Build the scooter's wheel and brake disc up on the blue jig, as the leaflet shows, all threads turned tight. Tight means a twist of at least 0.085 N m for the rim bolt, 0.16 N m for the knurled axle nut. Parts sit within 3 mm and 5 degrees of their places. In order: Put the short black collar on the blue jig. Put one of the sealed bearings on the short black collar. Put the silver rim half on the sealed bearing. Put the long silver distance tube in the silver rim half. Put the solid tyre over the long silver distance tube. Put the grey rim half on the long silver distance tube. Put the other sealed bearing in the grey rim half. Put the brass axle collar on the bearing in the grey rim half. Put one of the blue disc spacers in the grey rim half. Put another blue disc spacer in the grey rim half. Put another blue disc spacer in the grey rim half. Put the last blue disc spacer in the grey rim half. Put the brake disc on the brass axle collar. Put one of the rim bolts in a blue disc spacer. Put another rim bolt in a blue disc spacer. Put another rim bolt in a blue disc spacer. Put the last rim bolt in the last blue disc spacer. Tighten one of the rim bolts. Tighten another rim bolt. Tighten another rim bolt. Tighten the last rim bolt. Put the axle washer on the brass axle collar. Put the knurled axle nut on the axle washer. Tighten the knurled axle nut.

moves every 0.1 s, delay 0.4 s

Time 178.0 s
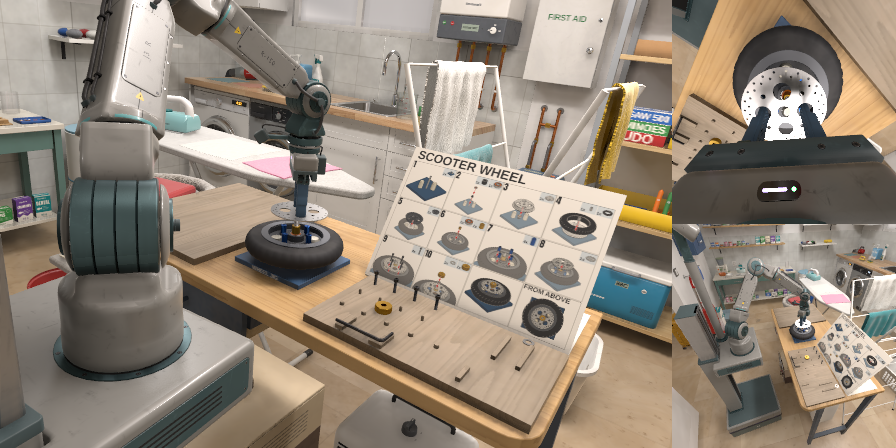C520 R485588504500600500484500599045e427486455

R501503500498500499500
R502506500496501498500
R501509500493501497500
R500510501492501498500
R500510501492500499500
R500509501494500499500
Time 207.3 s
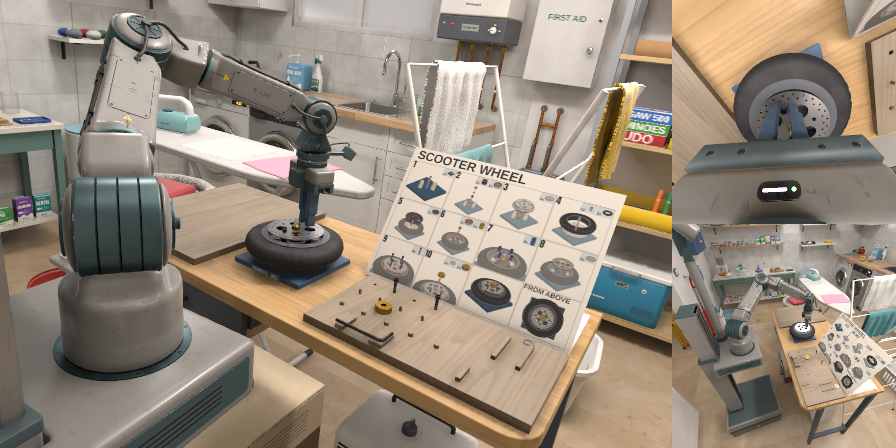C520 R490597512500600500556500417016e415513474

R529500477500462500500
R535506472500450501500e533482496
R538509470500444501500e538482495
R538509470500443500500e540483493
R538509469501443500500e541484491
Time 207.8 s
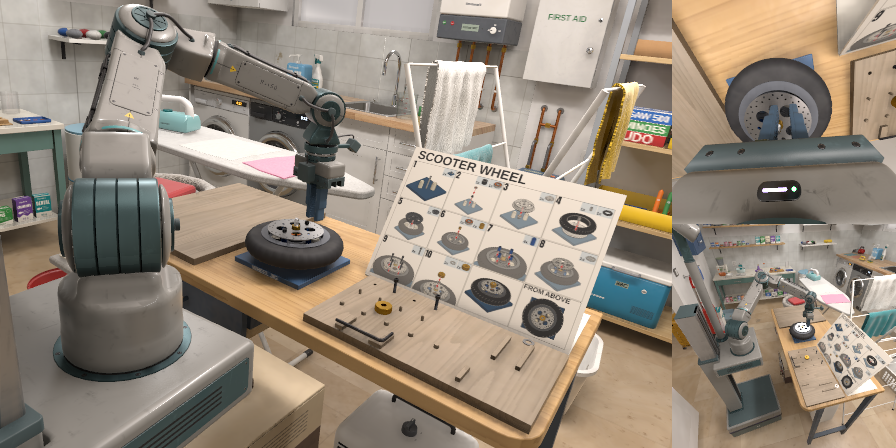C520 R495592508500600500574500432021e418510473

R538509469500443500500
R538510470500443500500
R538510470500443500500
R537509470500443500500
R534508472500444500500e541494484
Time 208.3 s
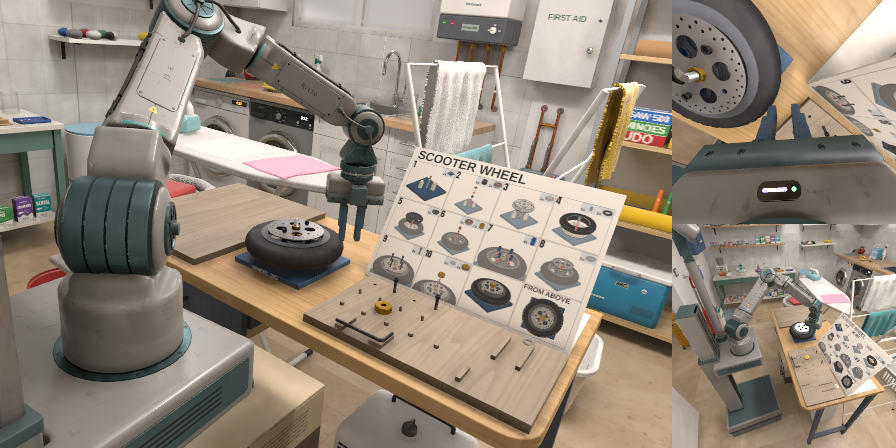C520 R515597492500600500597500524021e437501469

R527506479501454500500e532496487
R518505485500466500500
R509502492500482500500
R503501498500493500500
hold
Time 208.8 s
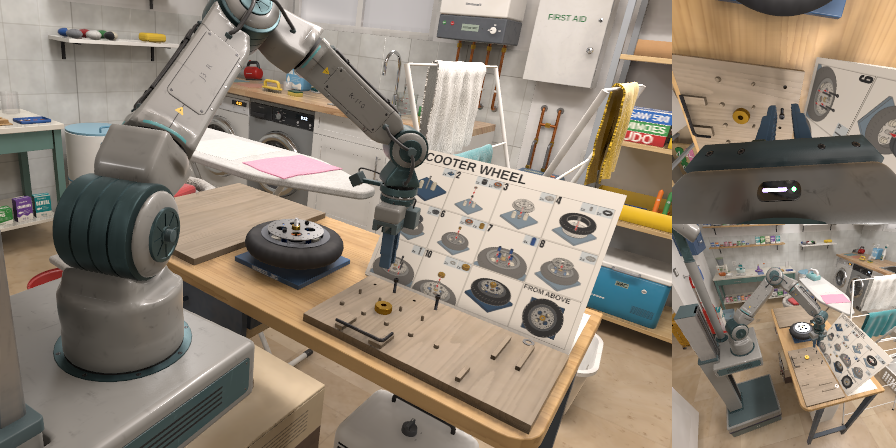C520 R533602477500600500532500595021e460496462

R500500500
R500501500
R500505500
R500509500
R500511500
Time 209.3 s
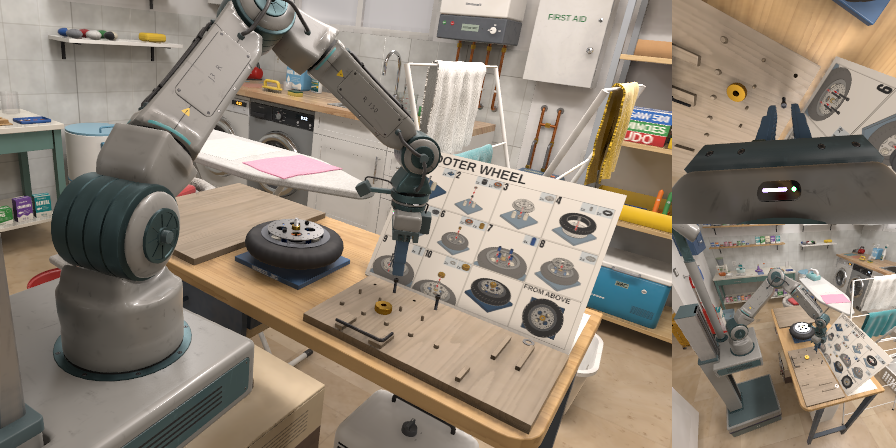C520 R537603475500600500510500600021e466495459

R499511500
R499508500
R500504500
hold
hold
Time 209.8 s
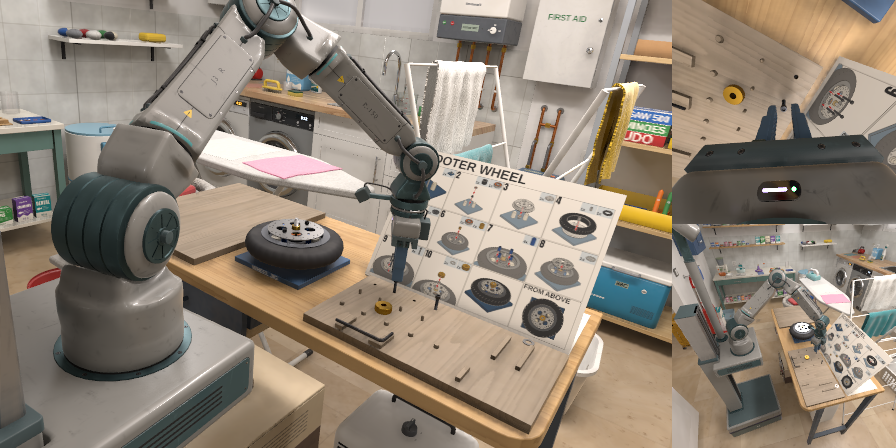C520 R537606475500600500510500600021e467496460

R500500500500500500480
hold
hold
hold
hold
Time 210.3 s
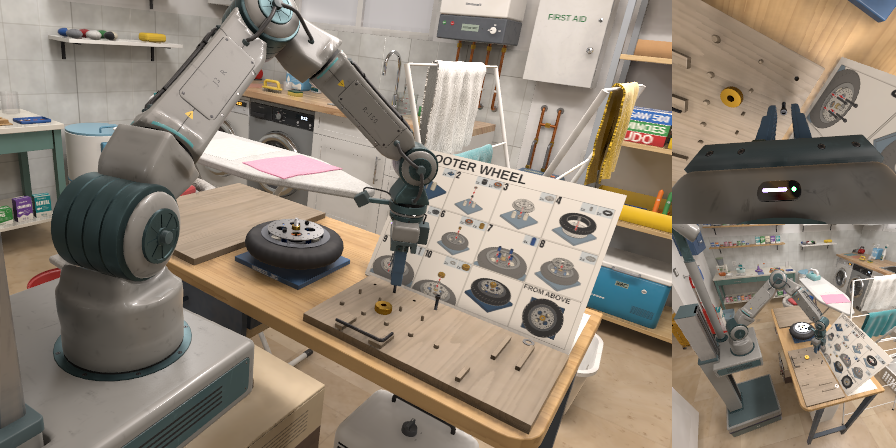C520 R537608475500600500510500600016e468497460

hold
R500491500
R498481501500499500500
R489472506500490500500
R479470511500478500500
R468472518500464500500
R460476522500454500500
R456480524500448500500e477479482
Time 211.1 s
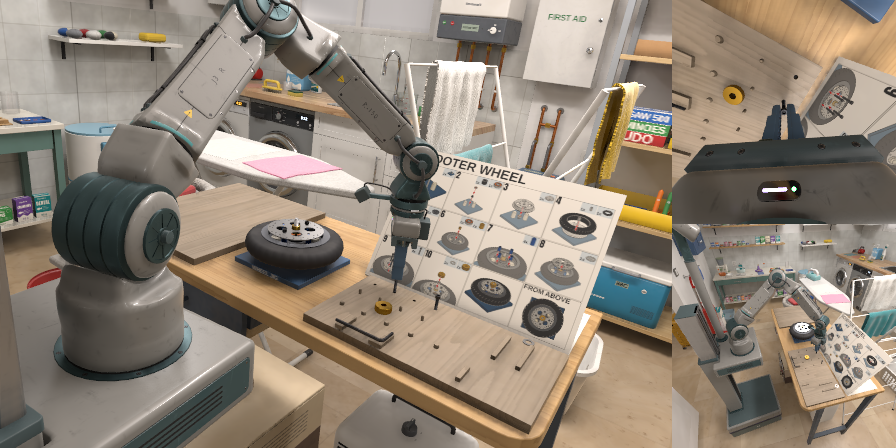C520 R537604475500600500509500600009e467495459

R454483524499447501500
R453485525499447501500
R454487525500447501500
R457489523500448500500
R461490521500449500500
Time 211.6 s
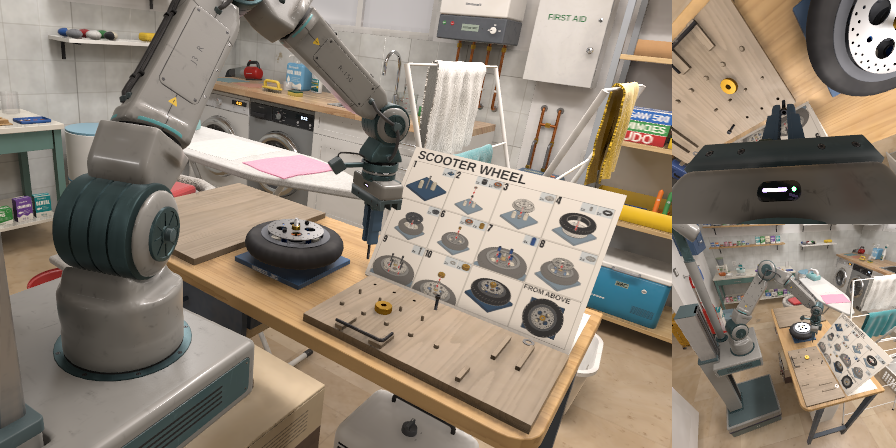C520 R520591484501600501447500585009e455483450

R470492517500458501500
R480495511500470501500
R490498506500484501500
hold
R500500500501499500500
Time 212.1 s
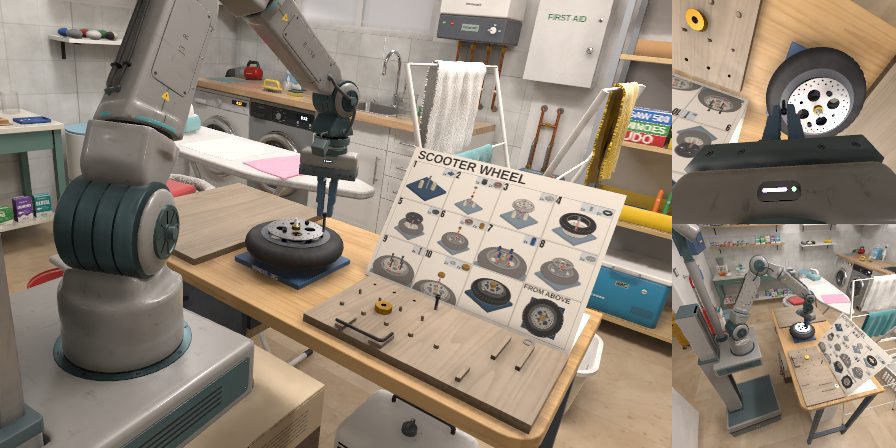C520 R497584496501600500400501506009e448477442

hold
hold
R500504500e497503504
R501509500
R501511500
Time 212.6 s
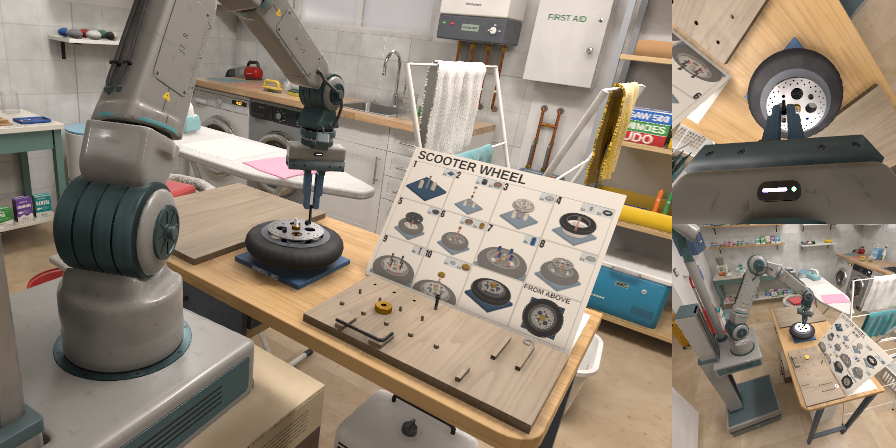C520 R492583500500600500403500478009e448476441

R500510500
R500508500500495500500
R500506501500490500500
R500504500500485500500
R500502499500482500500
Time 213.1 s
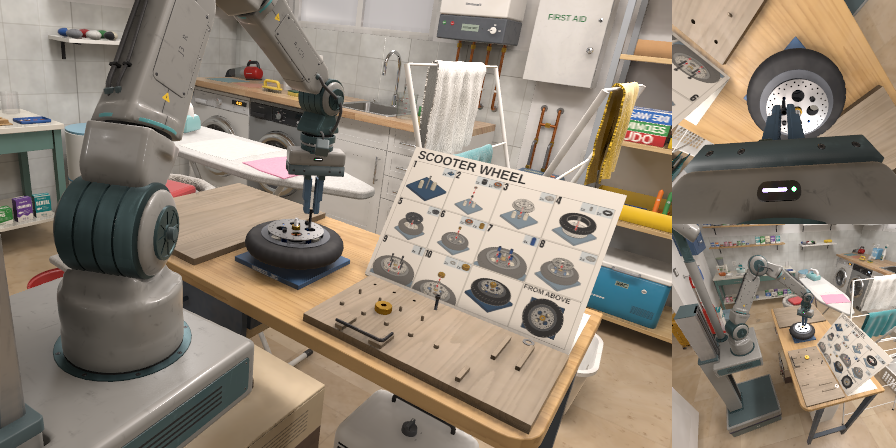C520 R492586499500600500403500478009e448477443

R500501499500481500500
R502501499500481500500
R501501500500481500500
R500501501500481500500
R499502501500477500500
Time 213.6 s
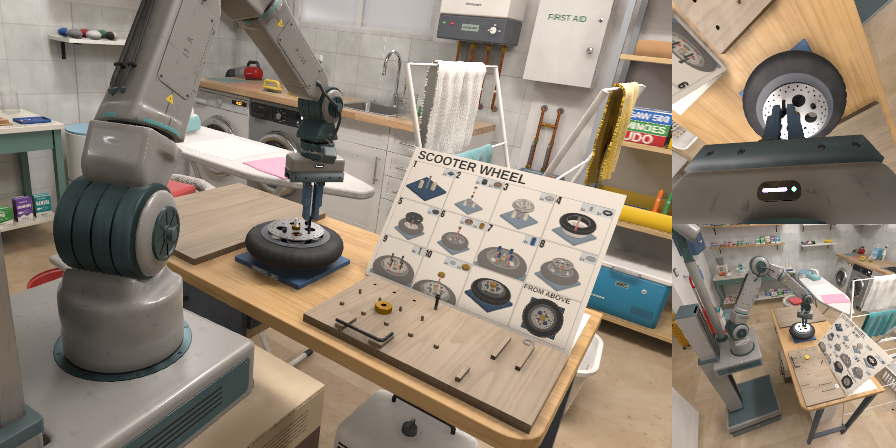C520 R492589499500600500409500459009e450478443

R500503500500473500500
R501502499500481500500
hold
hold
hold
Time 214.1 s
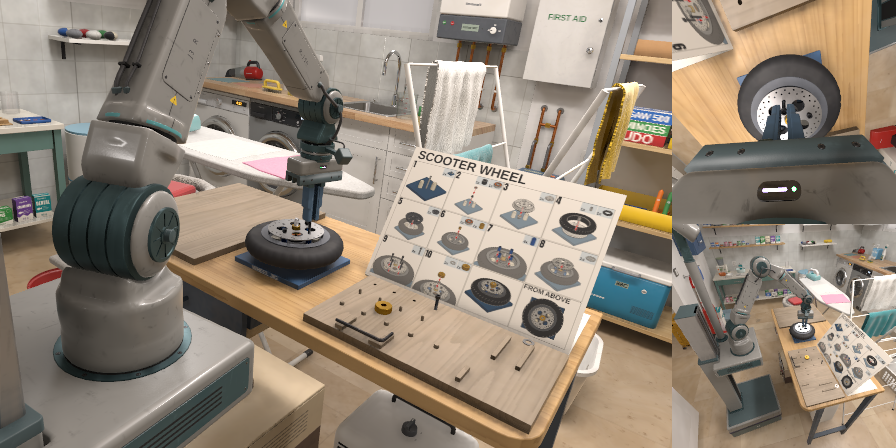C520 R492590500500600500429500429009e453478442

R500503500500484500500
R500506500500467500500
R500508500500457501500e510502500
R500508500500454501500
R500508500501452500500
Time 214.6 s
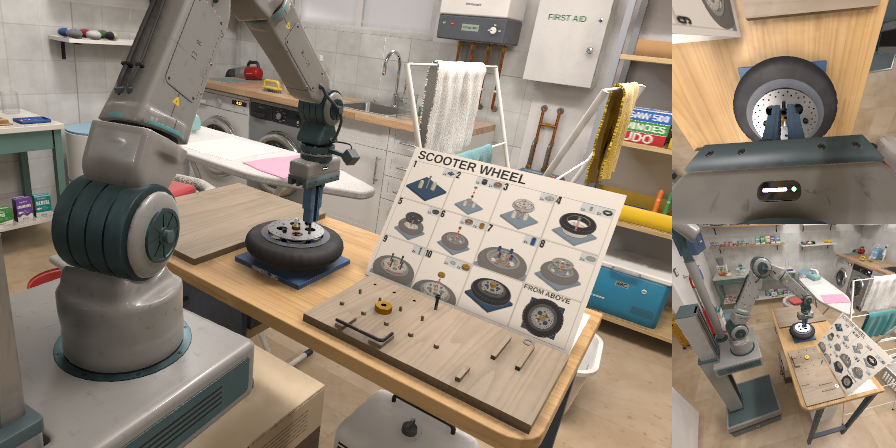C520 R492590499500600500442500418009e454478442

R501507499501452500500
R500505500500453500500
R500504500500454500500
R500504500500459501500
R500504499500466501500
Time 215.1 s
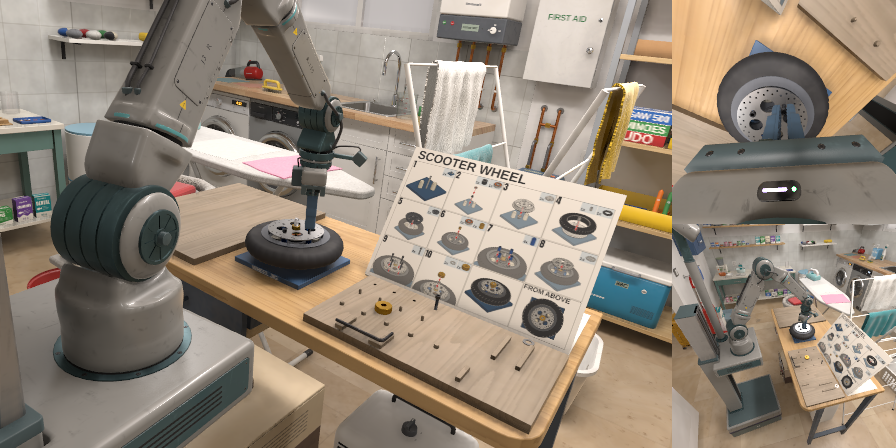C520 R492594500500600500511500401009e459478441

R501502500500480500500e510501496
hold
hold
hold
R500501499500523500500
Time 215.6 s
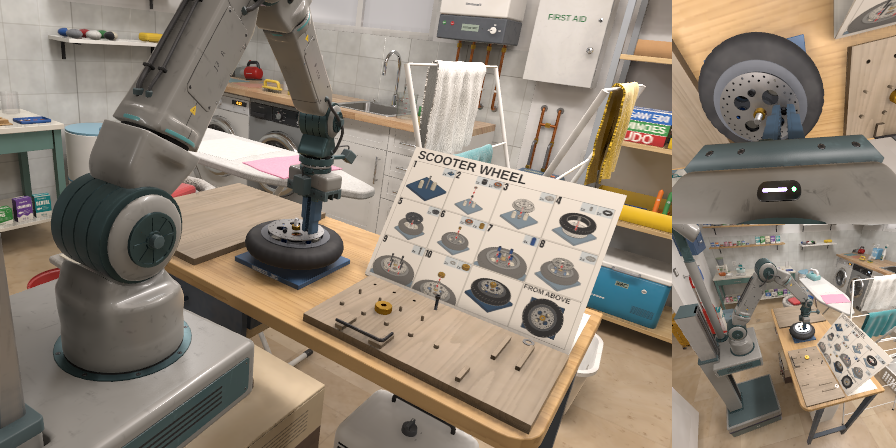C520 R492596500500600500576500435009e466479439

R500501499500547500500
R500501500500558500500
R500500500499559500500
R500501500499559500500
R500501500499559499500e482501510
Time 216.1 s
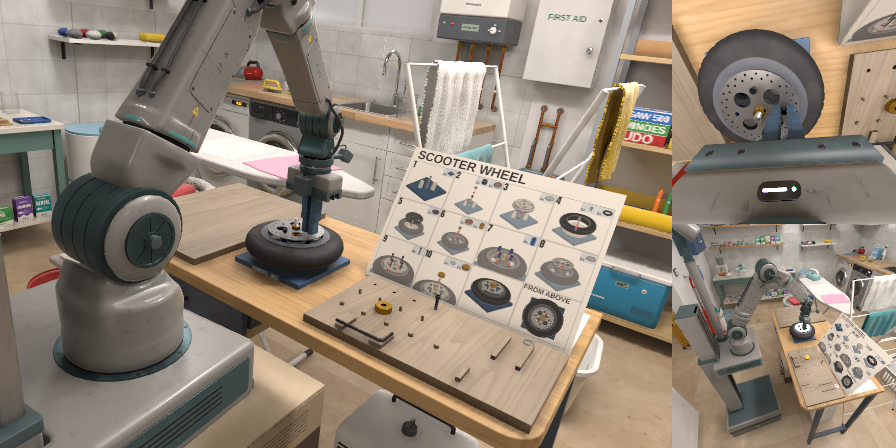C520 R492596500500600500573500432009e467479439

R500501500500559499500
R500501500500559499500
R500501500500559500500
R500501500500559500500
R500501500499559500500e482504511
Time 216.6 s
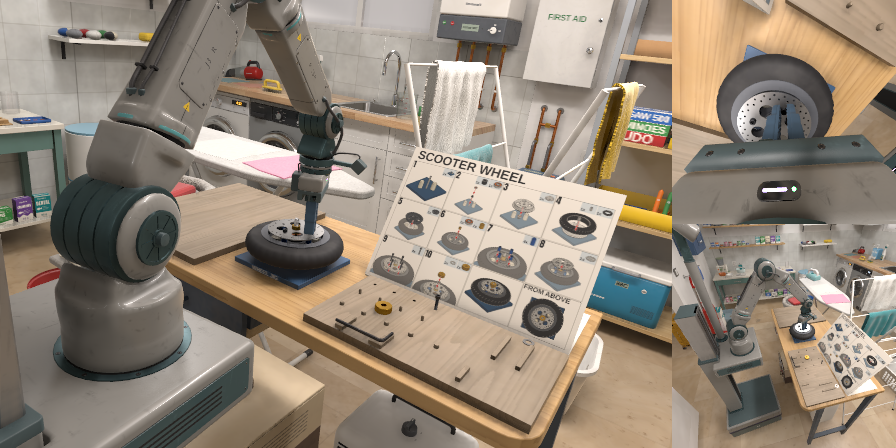C520 R492596499500600500478500403009e460479443

R500501500499558500500
R500501500500558500500
R500501500500559500500
R501501500500559500500
R501501501499559499500e480508512
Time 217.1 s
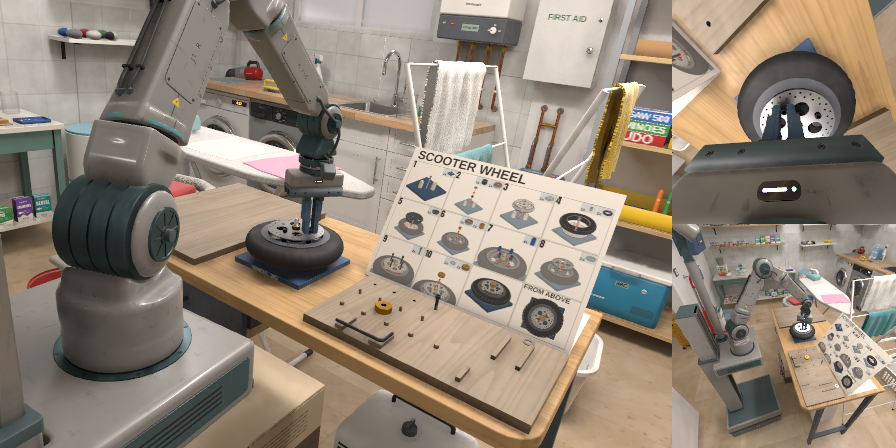C520 R492596499500600500404500471009e452480447

R501501500499559499500
R500501500500559499500
R501501500500559500500
R501501500500558500500e480512513
R501501500500558500500
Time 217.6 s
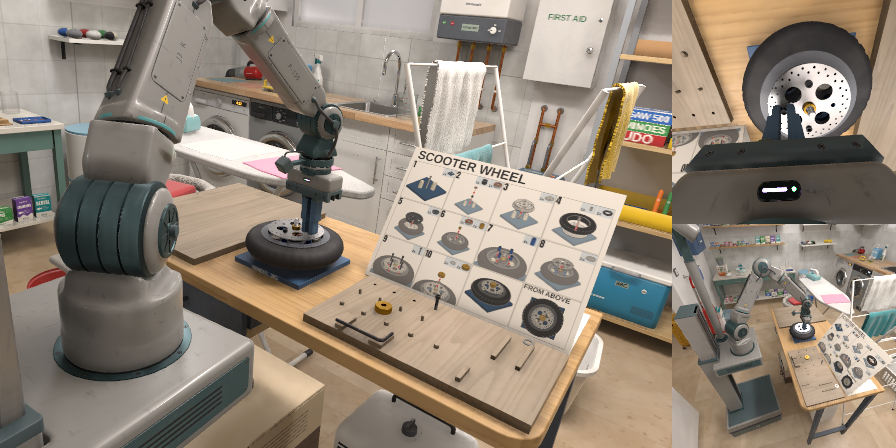C520 R492597499500600500427500569009e443483452

R501500500500559499500
R501501500500559499500
R501501500499559499500
R501500500500559500500e480518514
R501500500500559500500
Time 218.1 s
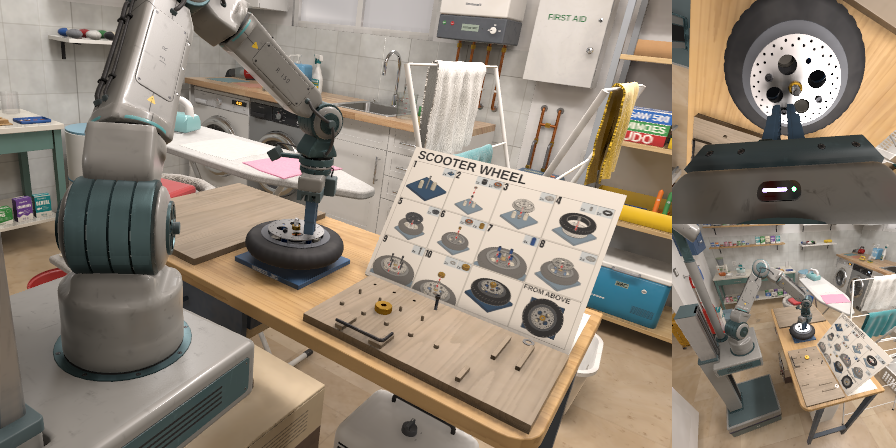C520 R492597499499600500523500597009e434488458

R501501500500558499500
R501501500499558499500
R500501500500559500500
R500501500500559500500e484522512
R500501500500559500500
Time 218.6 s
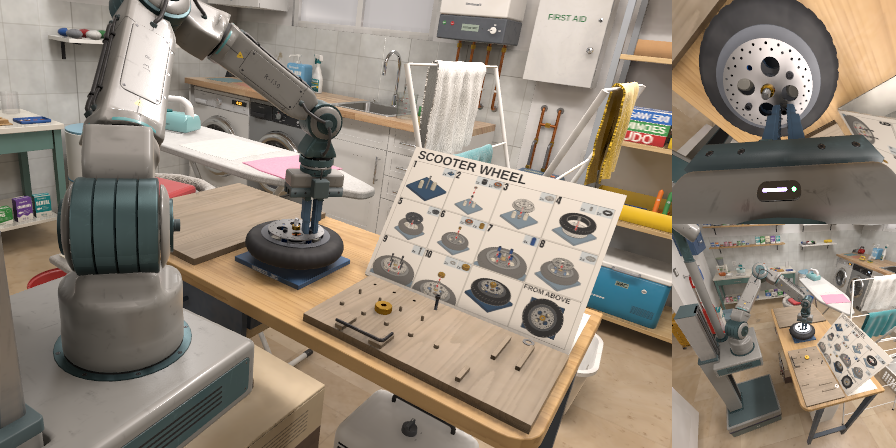C520 R492597500499600500596501527009e424496464

R500501500499555500500
R501501500499535500500
R500501500500514500500
hold
hold
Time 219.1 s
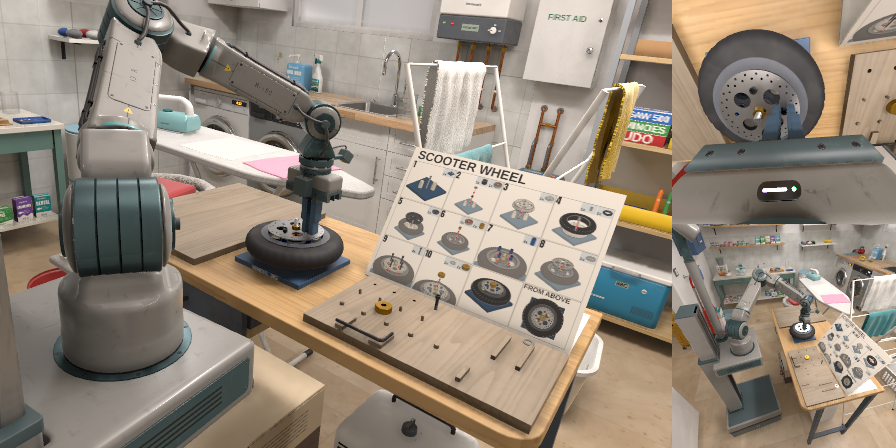C520 R492597500500600500572501430009e416506470

R500501500499499500510
R500501500499499500507
R500499500
R501492499
R503485498501498500500
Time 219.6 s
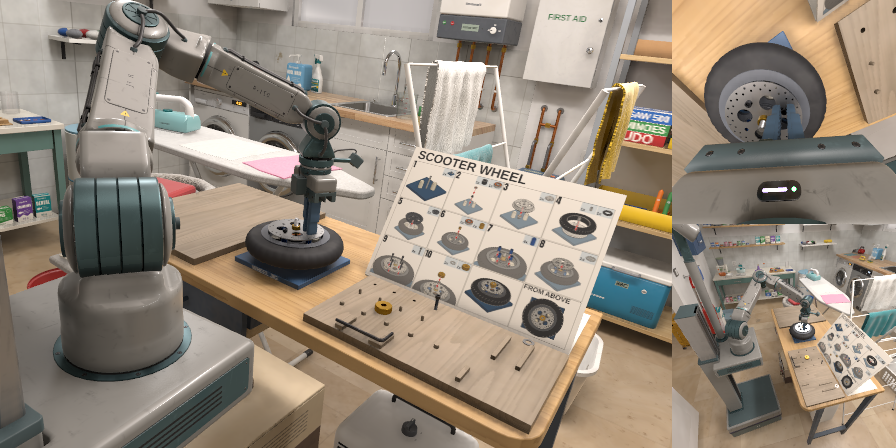C520 R492597499500600500546500411009e415509471

R512486493501489500500
R523492486500477500505e519489498
R537500479500462500500e534487499
R546506473500450500500e546485498
R552509468500444500500e555484495
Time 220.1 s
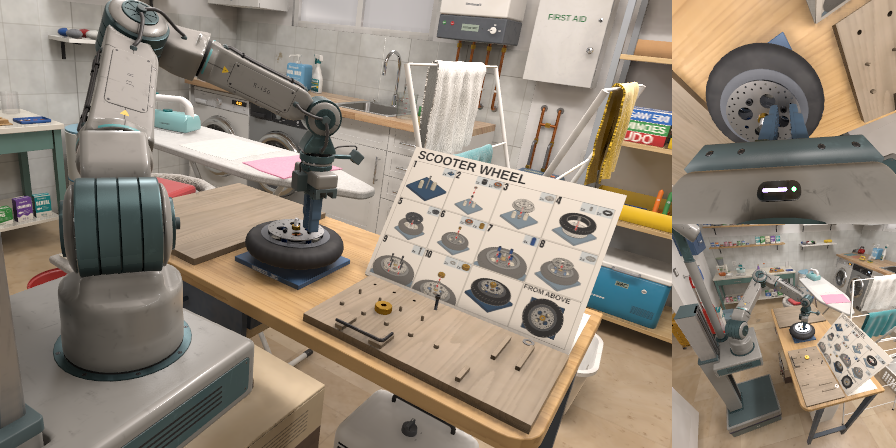C520 R493594499500600500548500412016e415507471

R555510467500443500500e558487493
R556510467500443500500e560491491
R556510467500443500500e560494488
R555510466500442500500e559496485
R554510467501442500500e558499482
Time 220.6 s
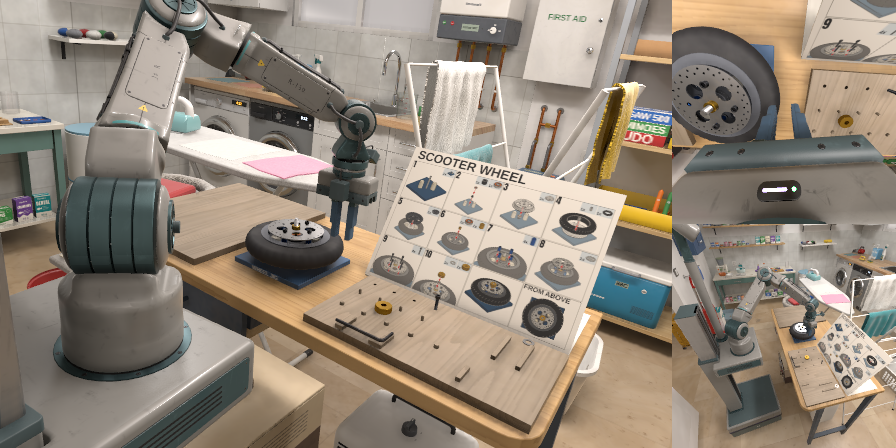C520 R511594488500600500593500463021e434500469

R550509470501443500500
R543508474500445500500
R532506481500454500500
R521504487500466500500
R511502493500482500500
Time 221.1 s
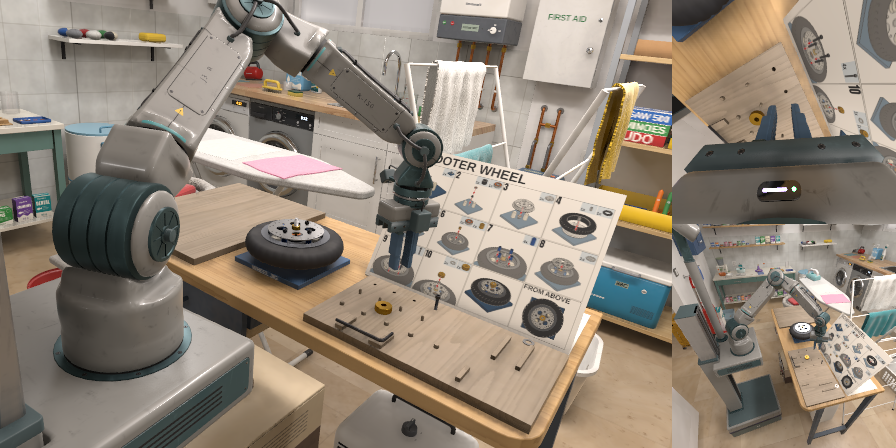C520 R540600471500600500580500560021e465498462

hold
R500500500
R500500500500500499500
hold
hold
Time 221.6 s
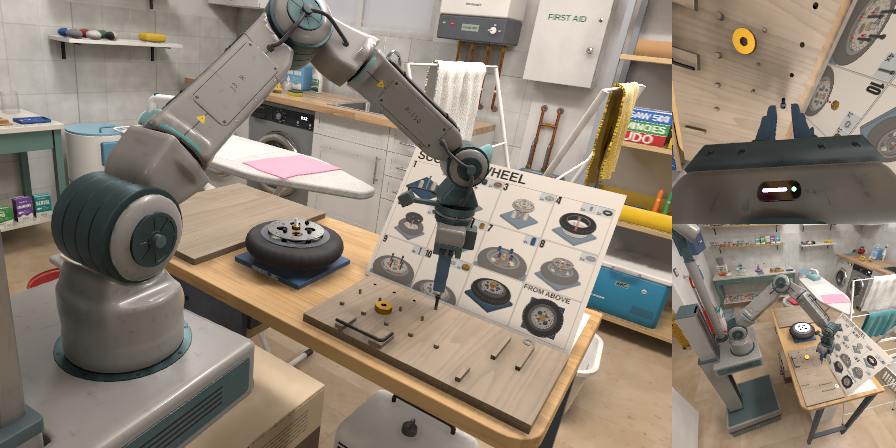C520 R555602462500600500522500598021e481498454

R499504499
R499509499
R500512499
R500511500
R500508500
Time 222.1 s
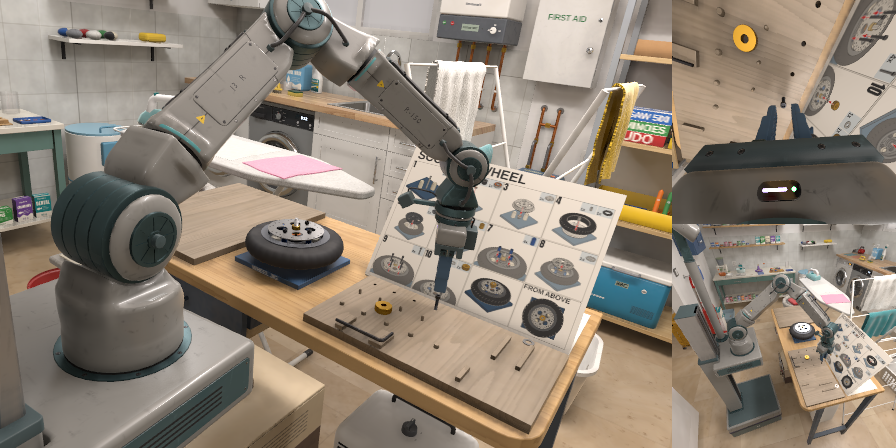C520 R555602462500600500521500598021e481498454

R500504500
hold
hold
R500500500500500500480
hold
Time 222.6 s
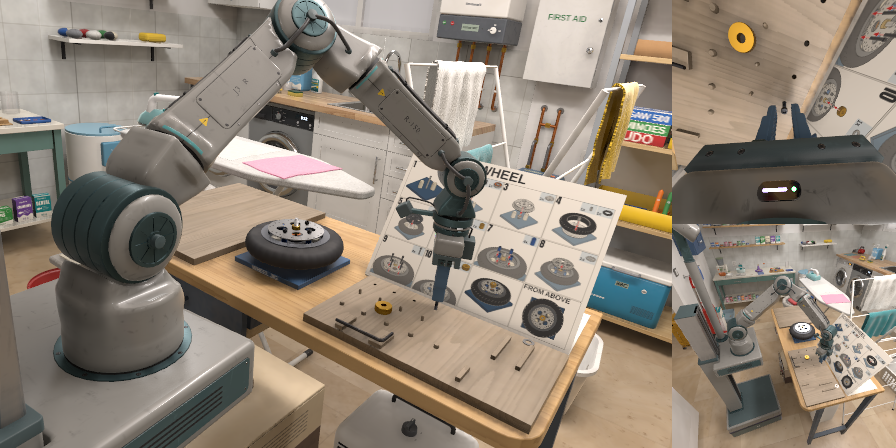C520 R555607461500600500521500598021e482500455

hold
hold
hold
hold
R499489501
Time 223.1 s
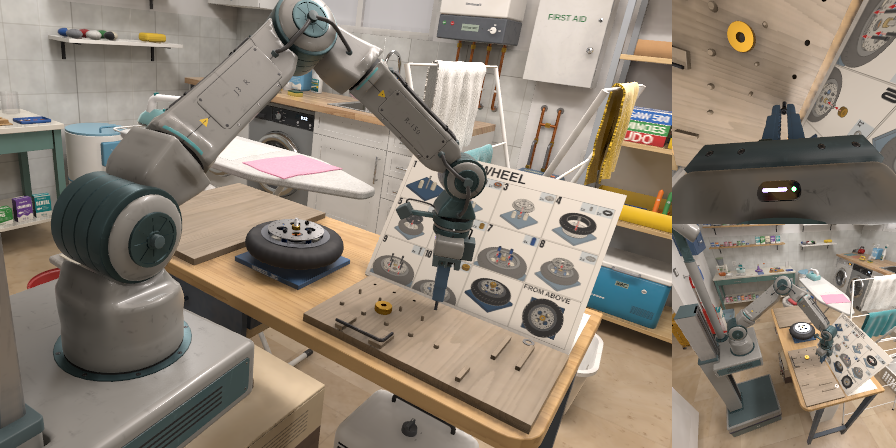C520 R555608461500600500521500598009e483500455

R497478502500499500500
R486469509500491500500e481482495
R473469517500482501500e472477494
R458471526500470501500e465473491
R449475531500461500500e463472488
R445479535500456500500
R443483536500456501500
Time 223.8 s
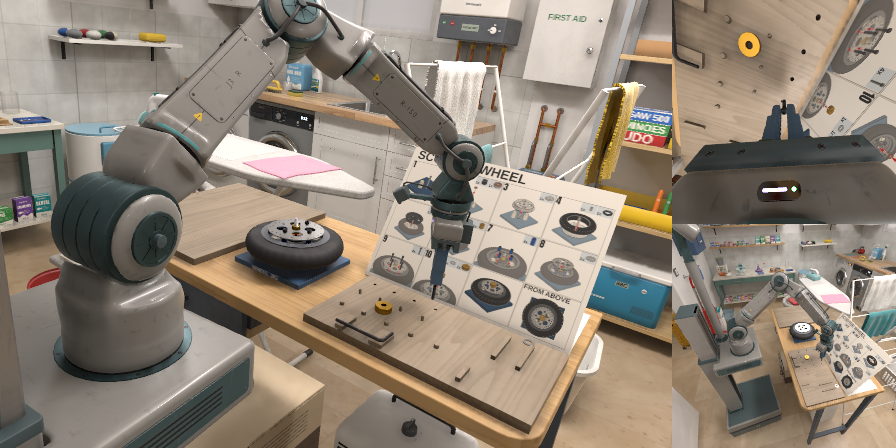C520 R552599464500600500513500599009e479496453

R443486536500456501500
R443487536500456501500
R443487535500456500500
R443487536500456500500
R443487536500456501500
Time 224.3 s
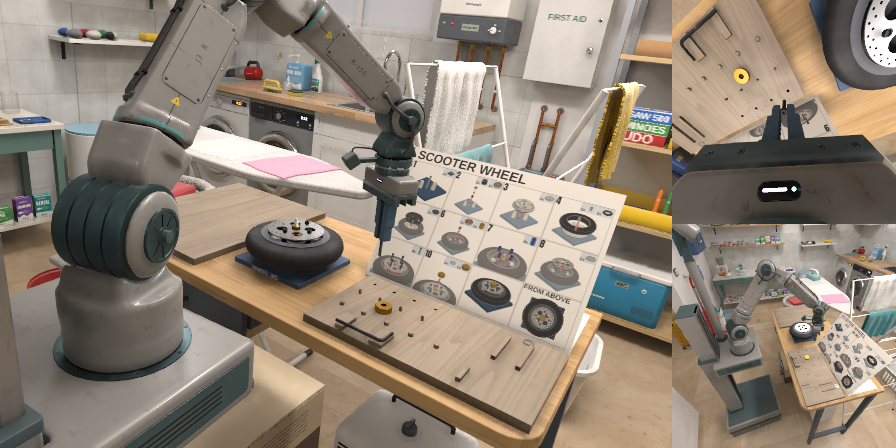C520 R525587481500600500445500583009e461483447

R443489536500456501500e482497498
R448493533500456500500
R454499529500458500500
R469507520500465501500
R482512511500474501500
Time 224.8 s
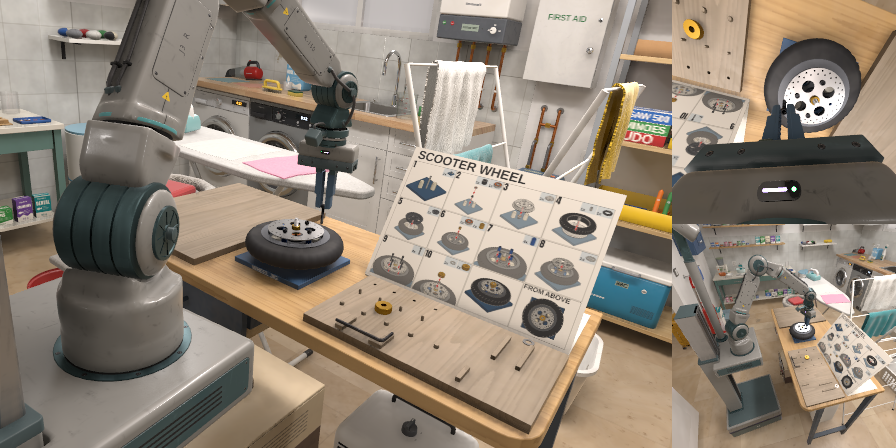C520 R495581499500600500402500519009e449476441

R493510504501486501500
hold
R501500500500500500500
hold
R500500500
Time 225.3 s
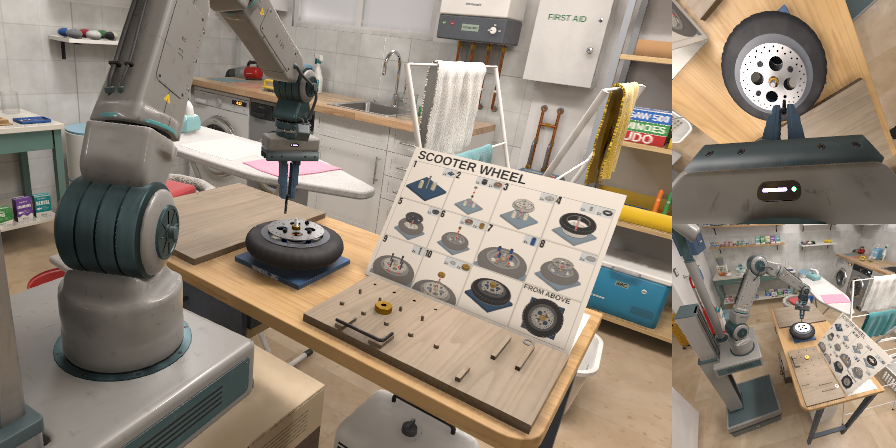C520 R478583510500600499409500458009e445477443

R500501499
R501504499
R501508500
R501511500
R500511500
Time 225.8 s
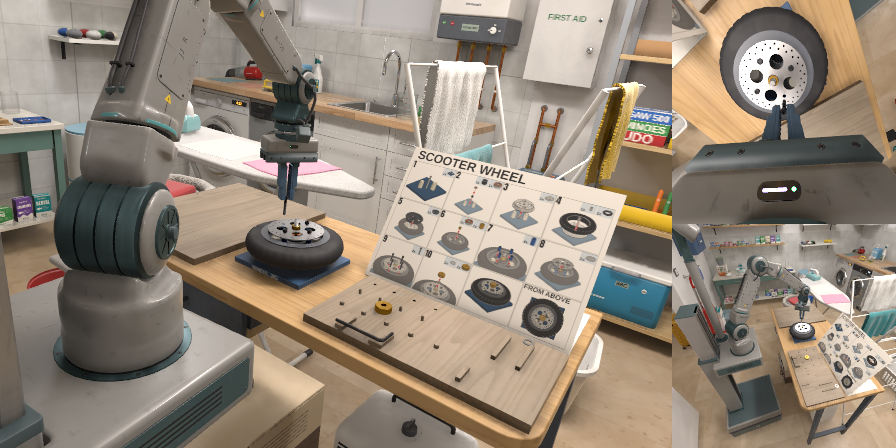C520 R478583510500600500410500457009e445478444

R500508501500495500500
R500505501500490500500
R500503500501485500500
R499502499501483500500
R500501499500481500500
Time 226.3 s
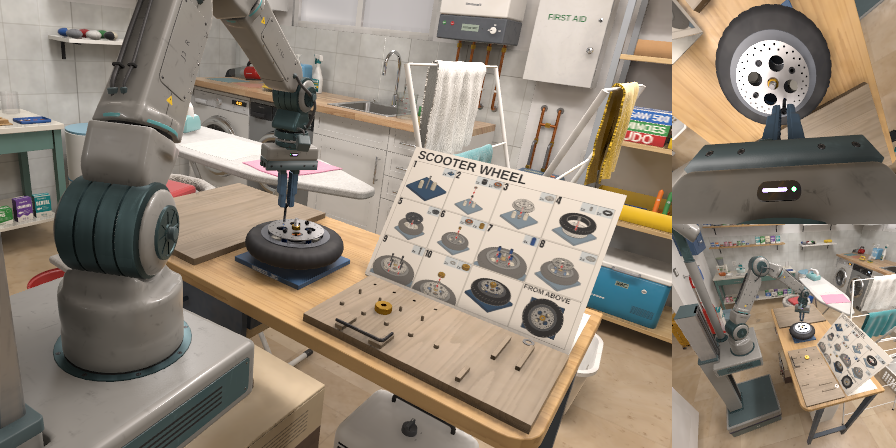C520 R478587510500600500410500456009e446479446

R501501500500481500500
R501501501500481500500
R500501501500481500500
R499502500500476500500
R499503500500474500500e503500500
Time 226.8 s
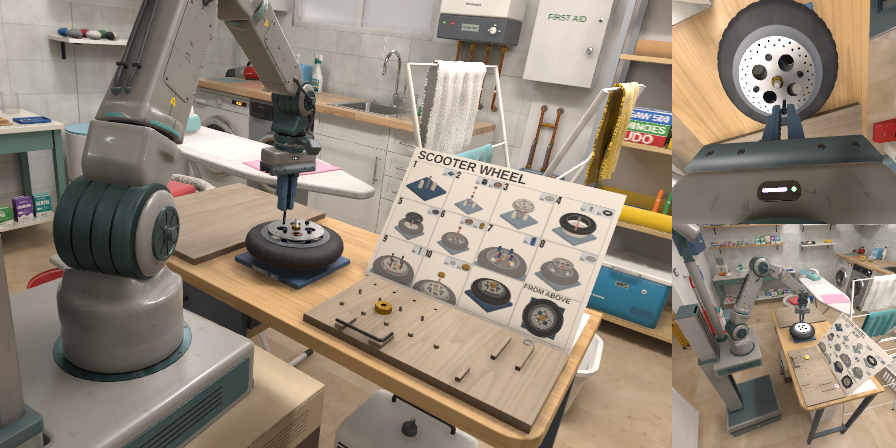C520 R478589510500600500426500432009e448479445

R500502499500482500500
R500501500500493500500
R500500500
hold
R500500500500497500500
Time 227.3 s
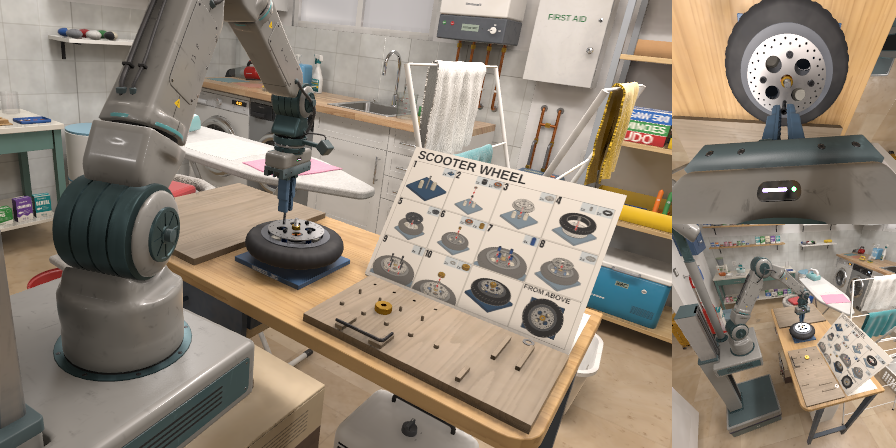C520 R478590511500600500458500409009e451479445

R499503500500484500500
R499506499500469500500
R499508499500458500500
R499508499500454501500
R500508499500453501500
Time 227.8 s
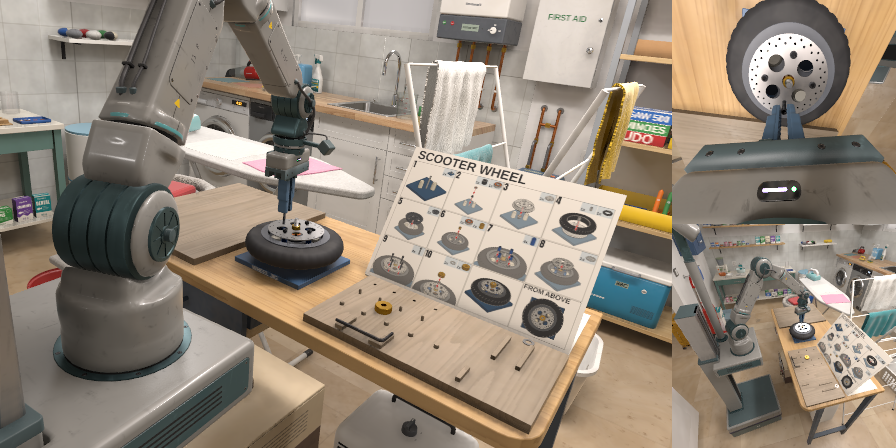C520 R478590511500600500464500407009e451479445

R500507499500453501500
R501505499501453500500
R501505499501454500500e510502498
R501506498500459500500
R500505499500467500500
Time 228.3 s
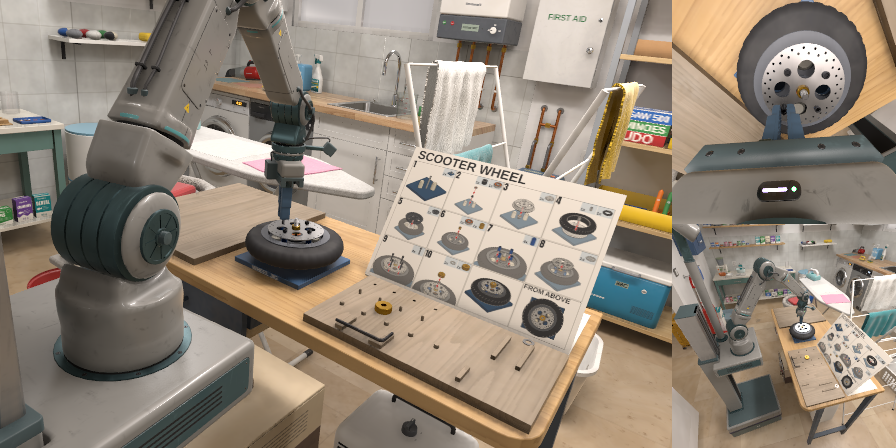C520 R477594510500600500539500408009e457480445

R500502499500480500500
Re507501499
hold
hold
R500500500499524500500
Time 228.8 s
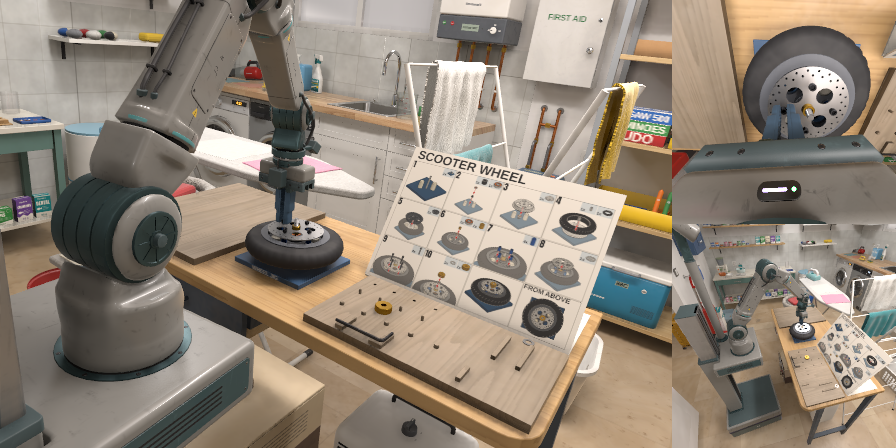C520 R477596510500600501590500455009e463481444

R500501500499547500500
R500501500500559500500
R500501501500559500500
R500501501500559500500
R500501502499559499500e480501508
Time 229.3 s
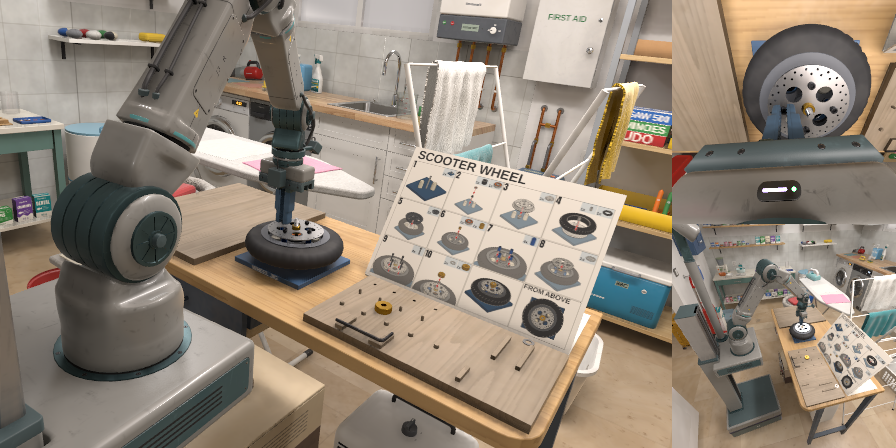C520 R477596510500600500580500440009e464481444

R500501502500560499500
R500501502500560499500
R501500502500560500500
R501500502500559500500
R501500502500559500500e481503508
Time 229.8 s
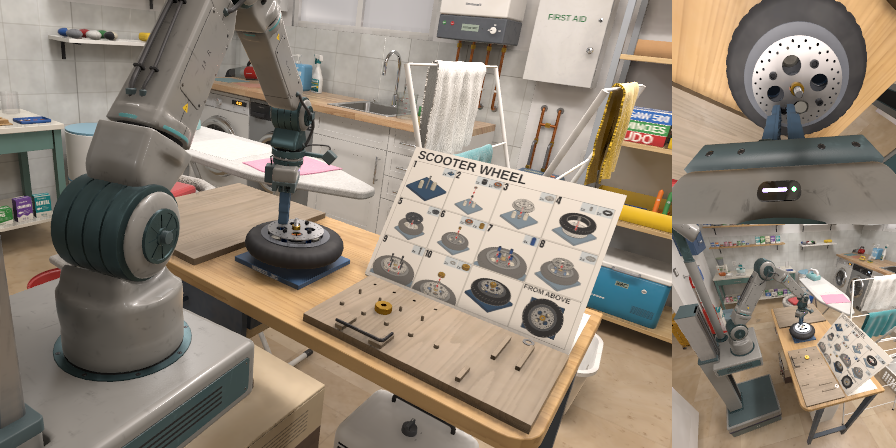C520 R477596510500600500488500401009e456481447

R501501502500559499500
R502501502500559499500
R502501502500559499500
R502501501500559499500
R502501501500559499500
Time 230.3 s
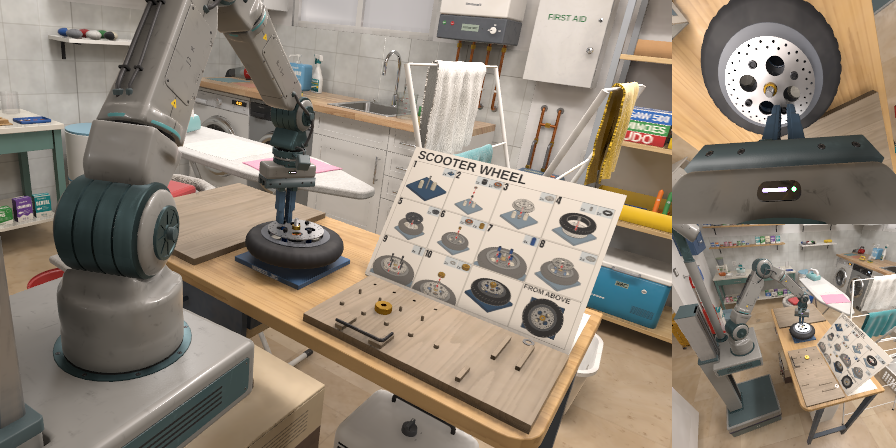C520 R477596510499600500407499462009e447482450

R502501501501560499500e480507508
R502501501501560499500
R502501500500559499500
R502501500500559499500
R502501499500559499500e479511508
